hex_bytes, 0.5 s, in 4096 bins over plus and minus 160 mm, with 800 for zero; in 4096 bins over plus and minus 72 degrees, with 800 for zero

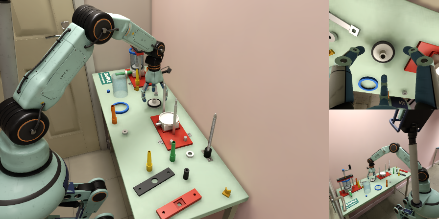R -31 678 1010, 1 100 0, 10 0 -99, 100, tips 0 -59 150, 50 29 150, -50 29 150. Base. Camera 741, 2 60 80, 100 -3 0

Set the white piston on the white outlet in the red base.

8008008008008008000008007CF7F28478247F17BA8247FE800800800
